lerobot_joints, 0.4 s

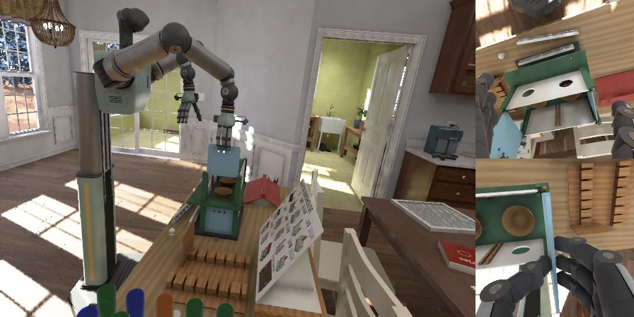R joints 119 31 -128 97 -73 19 -111, 556 -255 447, -2 -12 -99, -17 -98 12, 0, tips 0 -11 144, 23 7 146, 0 7 146, -23 6 147. L joints 124 20 -101 132 -67 15 82, 378 20 516, 13 -9 -99, 53 85 -1, 126, tips 0 76 145, 23 -74 147, 0 -74 147, -23 -74 147. Torso joints 919. Base. Camera 527 -1390 709, 8 96 -27, 99 -6 9
{"right_j1.pos": 119.1, "right_j2.pos": 31.2, "right_j3.pos": -127.8, "right_j4.pos": 96.6, "right_j5.pos": -72.8, "right_j6.pos": 19.4, "right_j7.pos": -110.9, "right_grip.pos": 0, "right_thumb_x.pos": 0.0, "right_thumb_y.pos": -10.8, "right_thumb_z.pos": 144.0, "right_index_x.pos": 23.0, "right_index_y.pos": 6.6, "right_index_z.pos": 146.4, "right_middle_x.pos": 0.0, "right_middle_y.pos": 6.8, "right_middle_z.pos": 146.0, "right_ring_x.pos": -23.0, "right_ring_y.pos": 6.4, "right_ring_z.pos": 146.5, "left_j1.pos": 124.1, "left_j2.pos": 19.6, "left_j3.pos": -101.0, "left_j4.pos": 131.5, "left_j5.pos": -67.2, "left_j6.pos": 15.5, "left_j7.pos": 82.1, "left_grip.pos": 100, "left_thumb_x.pos": 0.0, "left_thumb_y.pos": 75.6, "left_thumb_z.pos": 145.4, "left_index_x.pos": 23.0, "left_index_y.pos": -74.2, "left_index_z.pos": 146.8, "left_middle_x.pos": 0.0, "left_middle_y.pos": -73.6, "left_middle_z.pos": 146.7, "left_ring_x.pos": -23.0, "left_ring_y.pos": -74.0, "left_ring_z.pos": 146.7, "t1.pos": 919.2, "forward.pos": 0.0, "left.pos": 0.0, "turn_left.pos": 0.0}

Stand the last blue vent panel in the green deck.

{"right_j1.pos": 116.1, "right_j2.pos": 31.2, "right_j3.pos": -128.3, "right_j4.pos": 96.3, "right_j5.pos": -70.8, "right_j6.pos": 16.9, "right_j7.pos": -110.2, "right_grip.pos": 0, "right_thumb_x.pos": 0.0, "right_thumb_y.pos": 12.8, "right_thumb_z.pos": 130.2, "right_index_x.pos": 23.0, "right_index_y.pos": -9.3, "right_index_z.pos": 138.4, "right_middle_x.pos": 0.0, "right_middle_y.pos": -4.8, "right_middle_z.pos": 140.7, "right_ring_x.pos": -23.0, "right_ring_y.pos": -7.5, "right_ring_z.pos": 139.6, "left_j1.pos": 124.0, "left_j2.pos": 19.6, "left_j3.pos": -101.0, "left_j4.pos": 131.5, "left_j5.pos": -67.2, "left_j6.pos": 15.5, "left_j7.pos": 82.1, "left_grip.pos": 100, "left_thumb_x.pos": 0.0, "left_thumb_y.pos": 75.5, "left_thumb_z.pos": 145.4, "left_index_x.pos": 23.0, "left_index_y.pos": -74.2, "left_index_z.pos": 146.9, "left_middle_x.pos": 0.0, "left_middle_y.pos": -73.1, "left_middle_z.pos": 146.8, "left_ring_x.pos": -23.0, "left_ring_y.pos": -73.3, "left_ring_z.pos": 146.9, "t1.pos": 919.2, "forward.pos": -0.1, "left.pos": -0.1, "turn_left.pos": 0.0}
